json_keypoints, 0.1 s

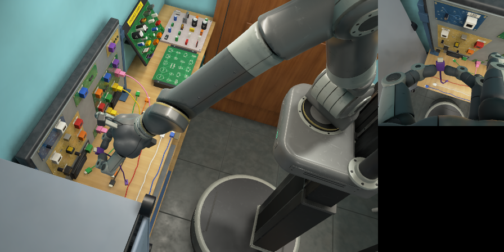R 611 305 1181, 61 19 -77, 30 -96 0, 13, tips 0 -21 157, 30 108 170, 0 16 160, -30 96 176. Base. Camera 342 651 1946, 8 -56 -83, -95 -31 11
{"arm": {"points": [537.6, 282.5, 1272.5, 606.4, 321.1, 1180.5, 616.2, 289.4, 1180.5], "thumb": [0.0, -20.5, 157.0], "index": [30.3, 108.3, 170.1], "middle": [0.0, 16.0, 160.4], "ring": [-30.3, 95.6, 175.7]}, "base": [0.0, 0.0, 0.000]}

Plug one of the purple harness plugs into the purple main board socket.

{"arm": {"points": [537.6, 282.5, 1272.5, 608.3, 314.8, 1180.5, 614.2, 295.7, 1180.6], "thumb": [0.0, -16.1, 155.0], "index": [30.3, 108.4, 170.3], "middle": [0.0, 9.0, 157.4], "ring": [-30.3, 95.5, 175.8]}, "base": [-0.1, 0.0, 0.000]}
